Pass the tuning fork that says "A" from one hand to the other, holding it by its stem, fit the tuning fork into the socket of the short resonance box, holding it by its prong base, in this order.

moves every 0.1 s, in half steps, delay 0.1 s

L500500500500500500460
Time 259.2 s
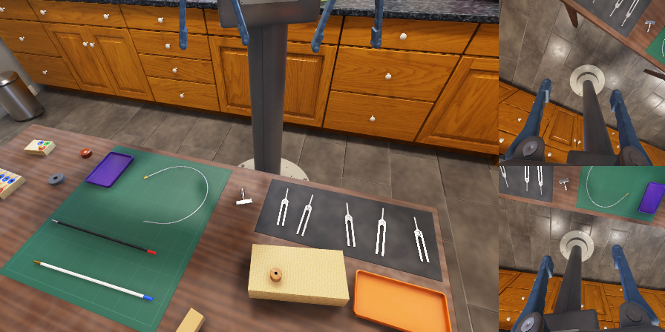C548 R477560399500600500400500498124e396509416 L552567401500600500400500498124e632515421

L497506489497502501460
L491516472495506501460
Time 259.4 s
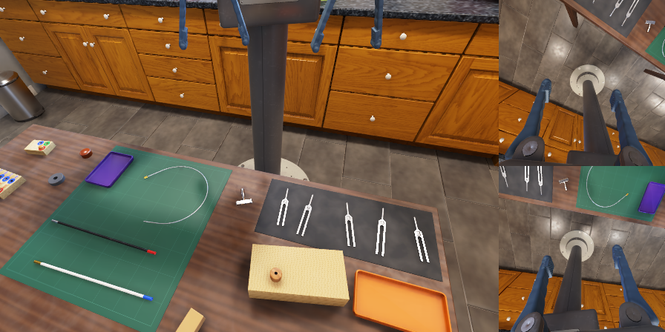C548 R477560399500600500400500498124e396509416 L552567401500600500400500498124e632515421

L482534443490512501460
L472550420487516502460
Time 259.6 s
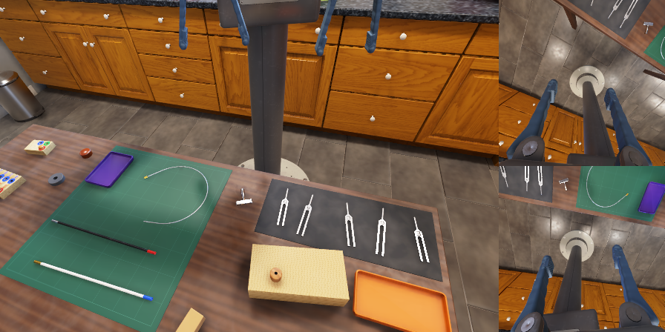C548 R477560399500600500400500498124e396509416 L551568399499600498400499499087e631516420

L466562402485518503460
L464568394484518504460
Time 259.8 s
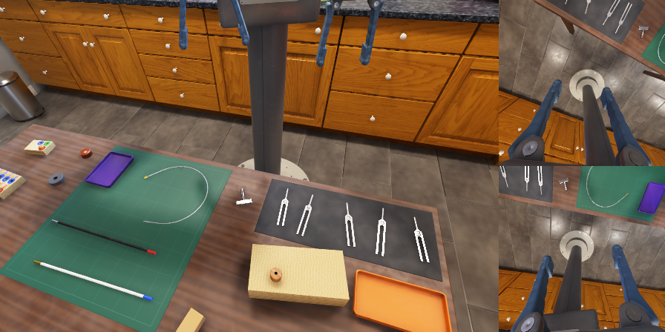C548 R477560399500600500400500498124e396509416 L548572392499600495400499504082e630517418

L465572392482518503460
L464576394482518503472
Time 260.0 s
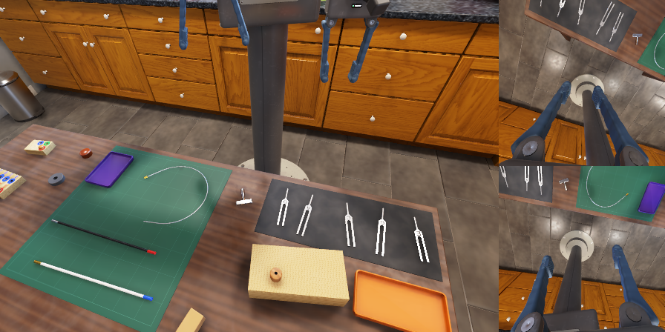C548 R477560399500600500400500498124e396509416 L545578383497600491400498509044e627520416

L463578396482518503500
L465580397482518503500e467556474
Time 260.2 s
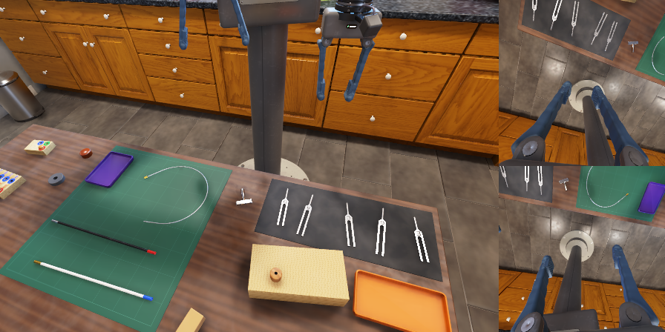C548 R477560399500600500400500498124e396509416 L542584374496599487401498515044e624523413

L467582401482518503500
L468588403481518505500
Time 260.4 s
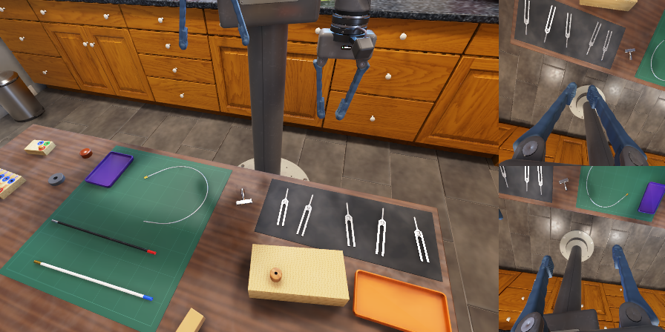C548 R477560399500600500400500498124e396509416 L539591366495598483402498520018e620527411

L469592409481518505500
L471598414481518505500
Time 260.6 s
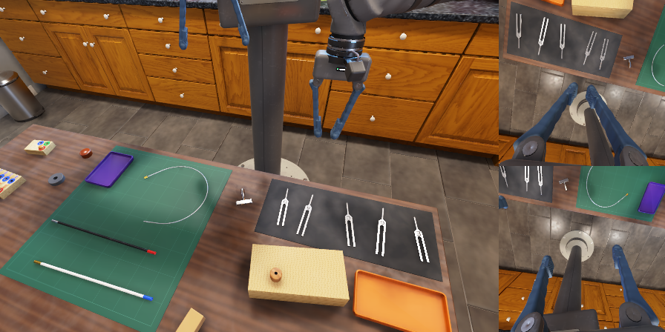C548 R477560399500600500400500498124e396509416 L537598358492597479403498525018e617532409

L473600427482518503500
L479600440482518503500e480554495
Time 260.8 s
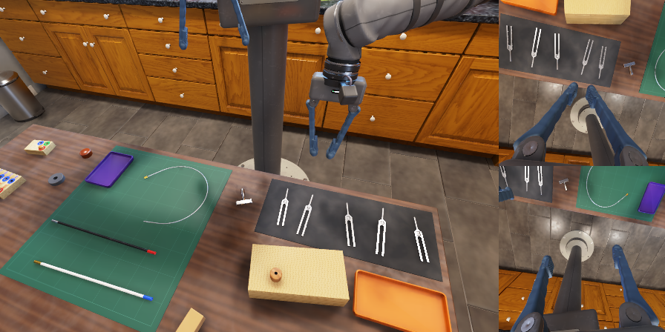C548 R477560399500600500400500498124e396509416 L534606351490596475405498530018e615537407

L484588459485516503500e488542500
L492572474485514503500e498534503
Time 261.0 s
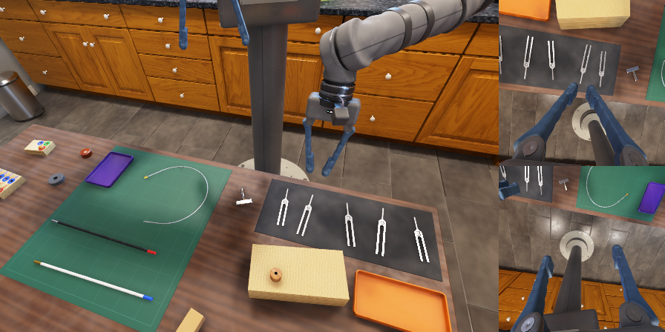C548 R477560399500600500400500498124e396509416 L532614346488595471406499535018e612542407

L495548488489510503500
L499528495492506502500
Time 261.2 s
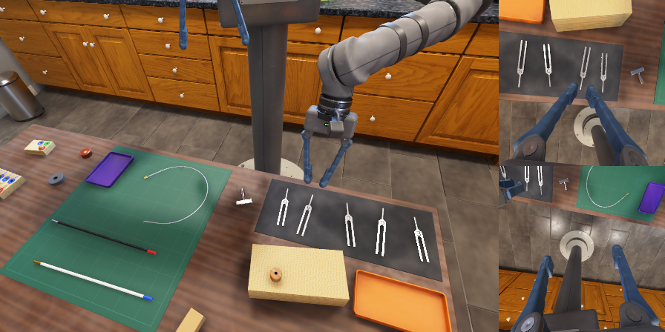C548 R477560399500600500400500498124e396509416 L532620344486594468408500539018e612544407

L499512497
hold
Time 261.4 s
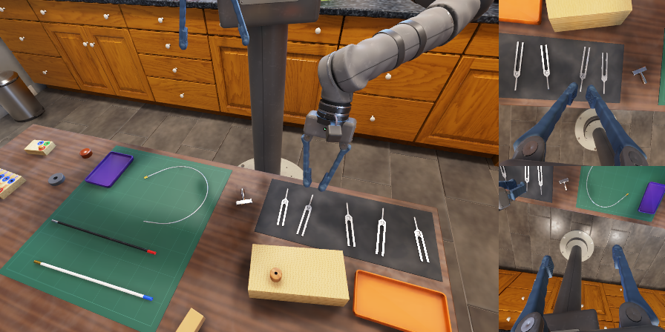C548 R477560399500600500400500498124e396509416 L532622344485593466408500540018e612546407

hold
hold
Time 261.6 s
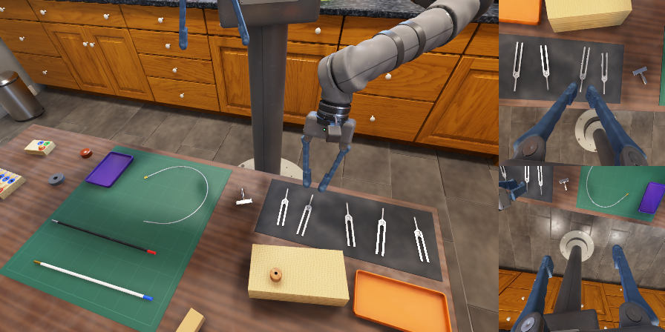C548 R477560399500600500400500498124e396509416 L531623344485593466408500540018e612547407

L495508488500500500496
L491518476
L486528469
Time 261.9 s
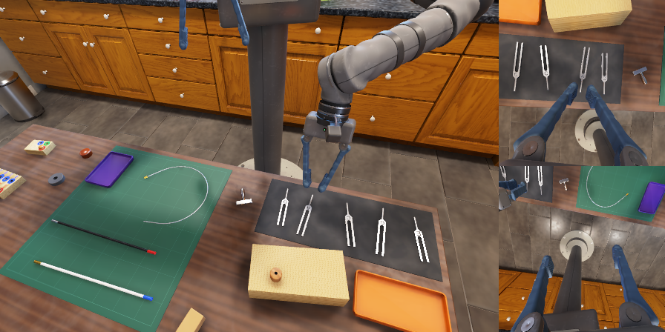C548 R477560399500600500400500498124e396509416 L531623343485593466408500540018e612547407

L486534469
L489538475e473514491
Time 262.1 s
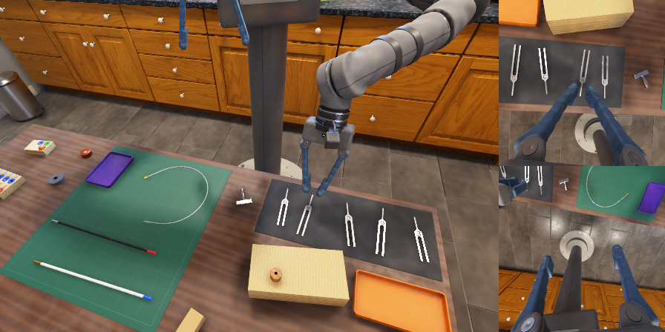C548 R477560399500600500400500498124e396509416 L530625341485593466408500540014e609548406

L492540482e475506491
L494536490e483504493
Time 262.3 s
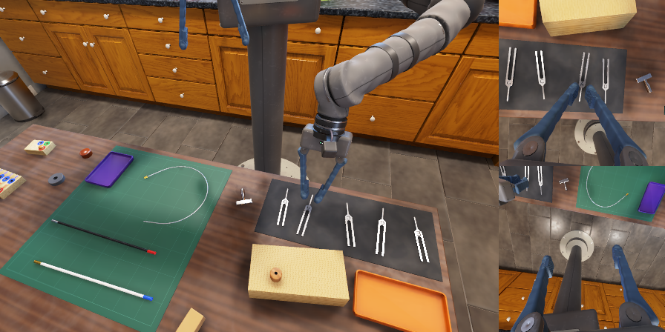C548 R477560399500600500400500498124e396509416 L529628338485593466409500540014e607550406

L498528496
L498520499
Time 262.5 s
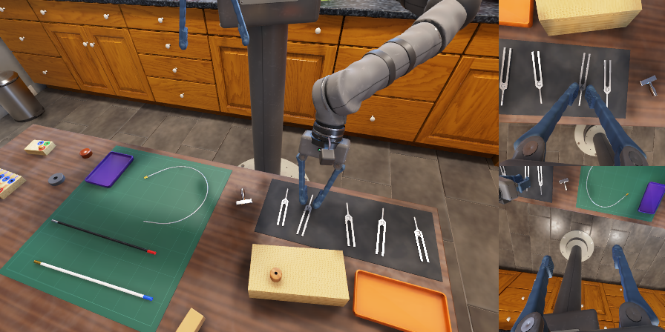C548 R477560399500600500400500498124e396509416 L529631337485593466408500540014e605550405

L500516500
hold
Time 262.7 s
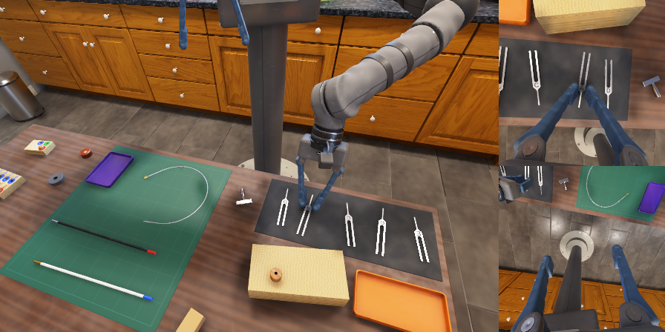C548 R477560399500600500400500498124e396509416 L528633337485593466408500540014e605550405

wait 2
L502508501
L502506501500500500493
L501504503500500500493
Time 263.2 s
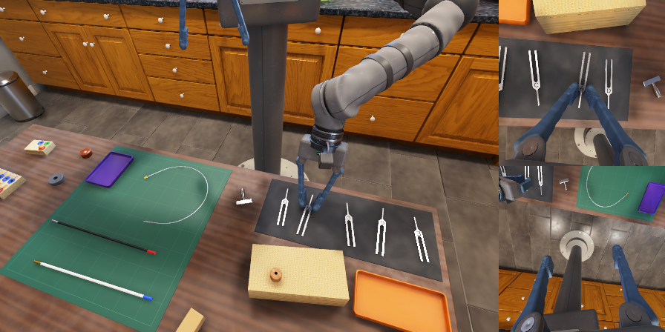C548 R477560399500600500400500498124e396509416 L528633337485593466408500540014e605550405

L501504503500500500493
hold
hold
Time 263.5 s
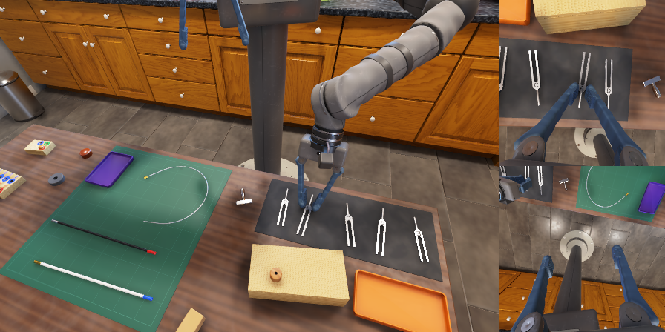C548 R477560399500600500400500498124e396509416 L528633337485593465408500540014e605550405

L503504499501498498495
hold
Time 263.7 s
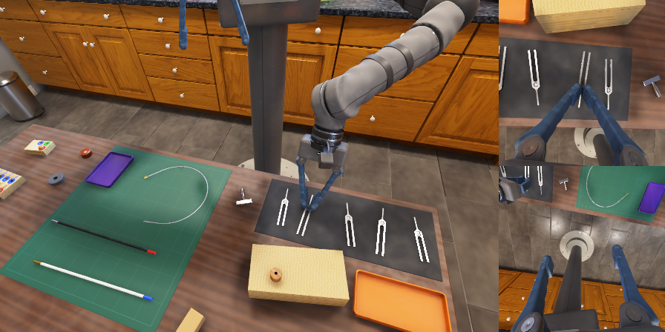C548 R477560399500600500400500498124e396509416 L528634337485593465409500540004e605551405

hold
L501504503500500500500
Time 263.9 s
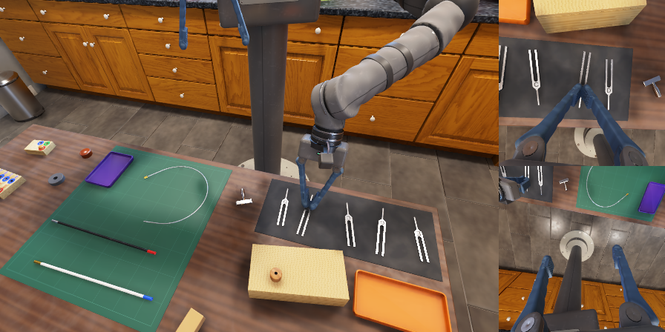C548 R477560399500600500400500498124e396509416 L529633337485593466408500540000e605550405

L506504510
L509504521
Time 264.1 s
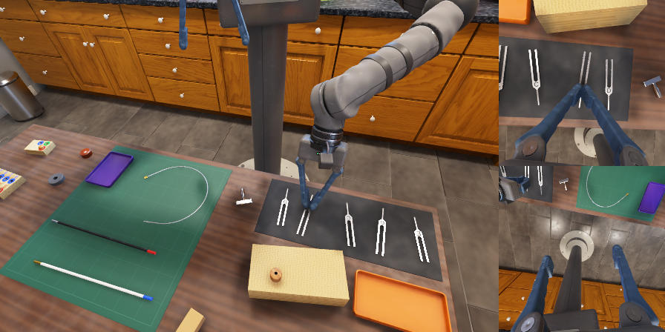C548 R477560399500600500400500498124e396509416 L529633337485593466408500540000e605550405

L518504538
L522506550
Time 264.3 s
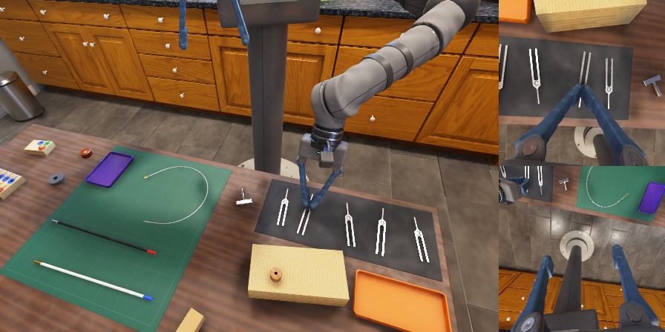C548 R477560399500600500400500498124e396509416 L529633338485593465408500540000e606550405

L525506558
L525506561
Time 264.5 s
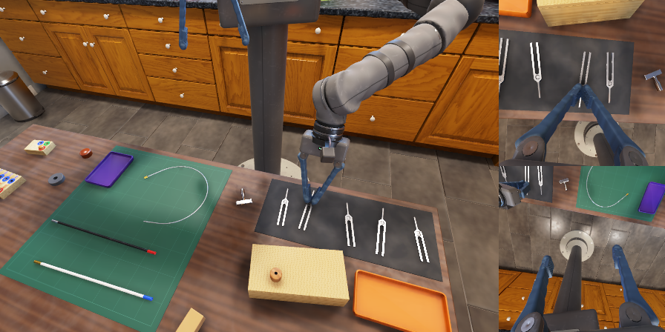C548 R477560399500600500400500498124e396509416 L531633342485592465408500540000e609550407

L525506558
L525506553
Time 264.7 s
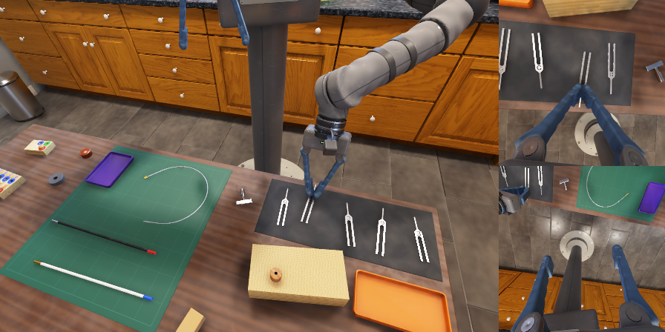C548 R477560399500600500400500498124e396509416 L533633347485592465408500540000e613550408

L521506544
L515506534503500499510
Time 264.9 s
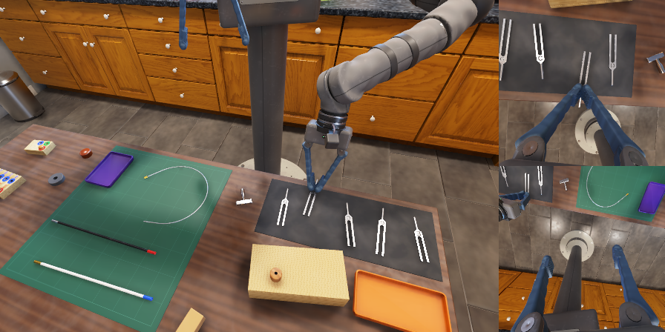C548 R477560399500600500400500498124e396509416 L534633351485592465408500540000e616549410

L509504521503500499508
L505502512
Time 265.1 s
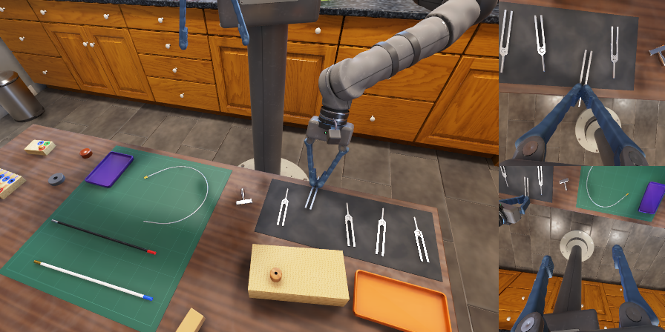C548 R477560399500600500400500498124e396509416 L536634354485593465408500540000e618549411

L507506516
L511510525
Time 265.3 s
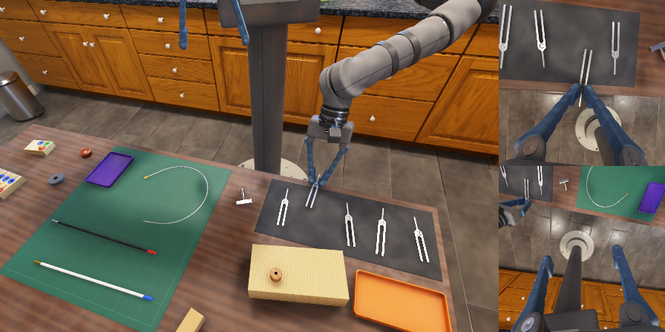C548 R477560399500600500400500498124e396509416 L536634356485593466408500540014e619549411

L510512527
L509508521
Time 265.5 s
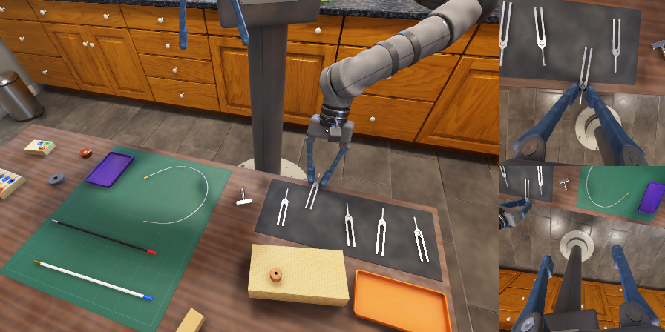C548 R477560399500600500400500498124e396509416 L537635357485593466408500540014e620549412

hold
hold
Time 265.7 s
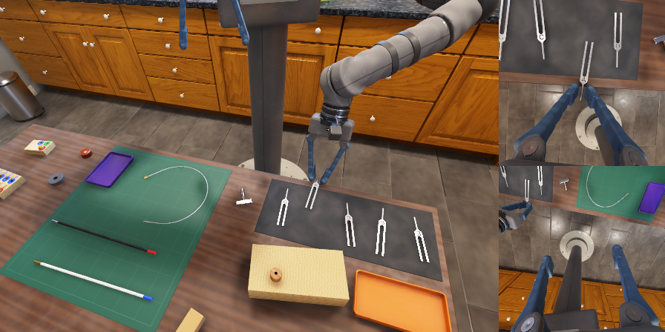C548 R477560399500600500400500498124e396509416 L538636359485593466408500540014e621550413

hold
hold
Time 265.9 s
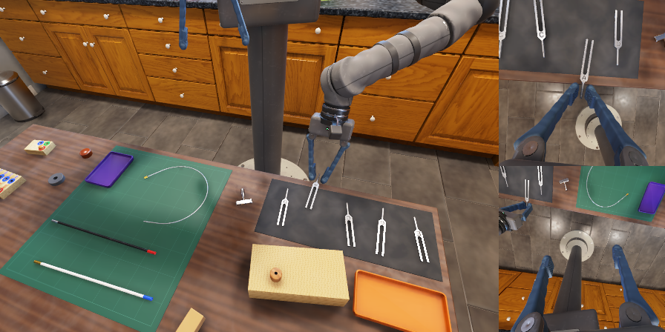C548 R477560399500600500400500498124e396509416 L538636360485593466408500540014e621550413

L500500500
L500500500500500500486
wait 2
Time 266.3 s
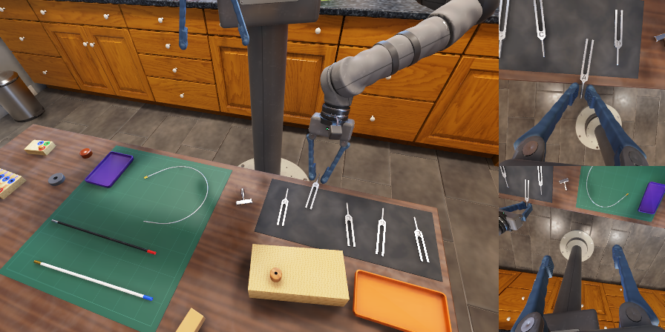C548 R477560399500600500400500498124e396509416 L538636360485593466408500540014e621550413

hold
hold
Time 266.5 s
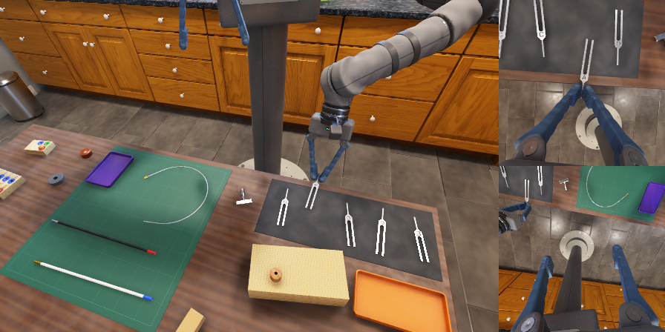C548 R477560399500600500400500498124e396509416 L538636360485593466408500540003e621550413

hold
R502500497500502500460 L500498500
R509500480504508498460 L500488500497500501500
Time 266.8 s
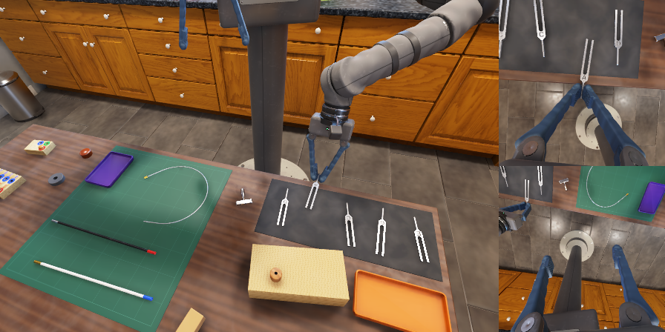C548 R477560399500600500400500498124e396509416 L538636360485593466408500540003e621550413

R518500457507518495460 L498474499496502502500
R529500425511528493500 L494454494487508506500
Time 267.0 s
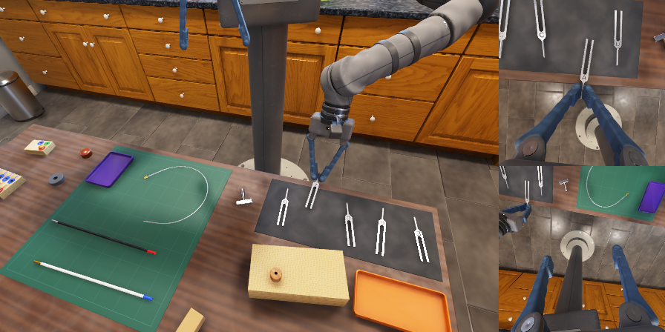C548 R478560398501600501400501500124e396509416 L538635360485593465408500540003e621550413

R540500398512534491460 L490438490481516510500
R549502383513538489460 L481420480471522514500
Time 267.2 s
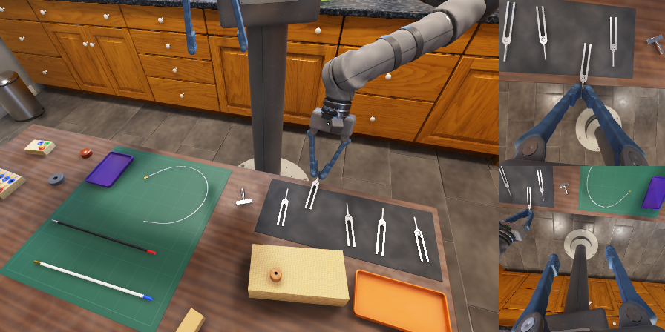C548 R480559391503600505400503509085e399510414 L538631359483591463409500542005e623549414

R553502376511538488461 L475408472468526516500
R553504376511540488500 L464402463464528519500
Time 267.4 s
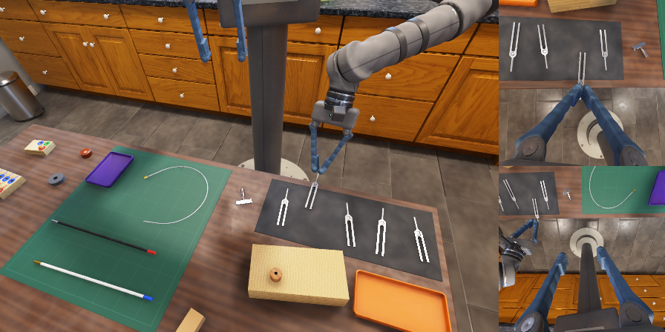C548 R484560381507599508402505520049e403510410 L536624358477587457412500548000e626547416

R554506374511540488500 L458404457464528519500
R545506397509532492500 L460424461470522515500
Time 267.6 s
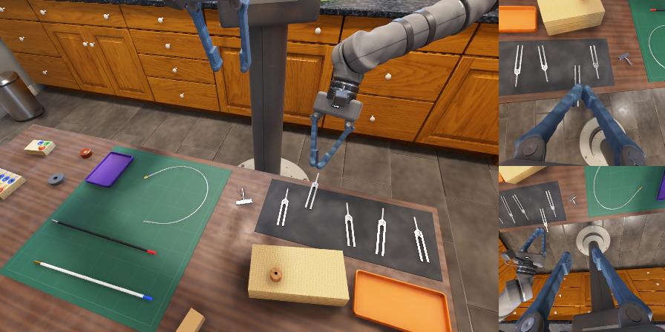C548 R488560371511599511405507531044e409511407 L533616355469581450416501555000e629545418

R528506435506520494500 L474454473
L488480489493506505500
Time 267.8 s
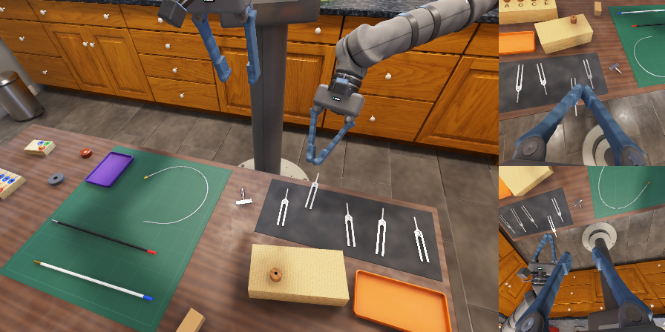C548 R492560362515598514409508540044e416512403 L530610351462575446420502560000e630545419

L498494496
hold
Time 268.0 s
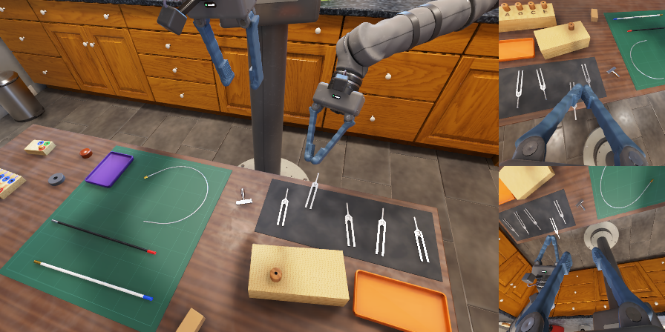C548 R493561360516598514410509542044e418513402 L529608351460574445421503561000e630544419

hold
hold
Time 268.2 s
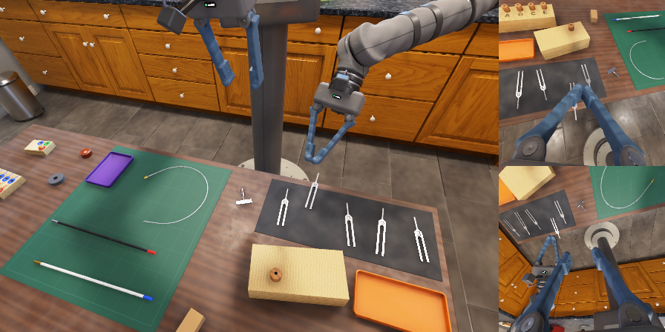C548 R493561360516598513410509542044e418513402 L529608350460574445421502561000e630544419

L508512509507494495518
L519526520517486491500
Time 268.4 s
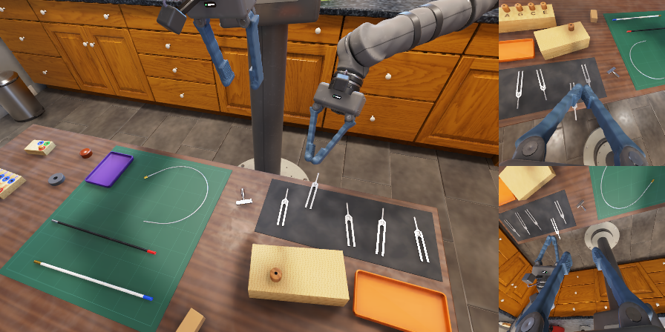C548 R493561360516598513410509542044e418513402 L529608350460574445421502561000e630545419

L530546533526480487500
L537564540531476486500
